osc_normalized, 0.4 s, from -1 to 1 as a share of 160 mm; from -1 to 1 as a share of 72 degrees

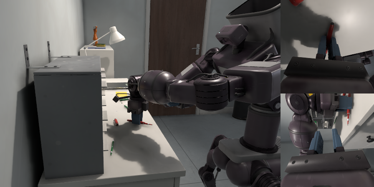R 599 67 108, 96 27 -10, -3 -26 -96, 27. L 752 72 17, 0 0 -100, -57 -82 0, 10. Camera 911 946 392, -18 -95 -27, -98 18 2

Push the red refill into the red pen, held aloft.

[0.001, -0.001, 0.000, 0.000, 0.000, 0.000, 0.43, 0.001, 0.002, -0.025, 0.000, 0.000, 0.000, 1.00]
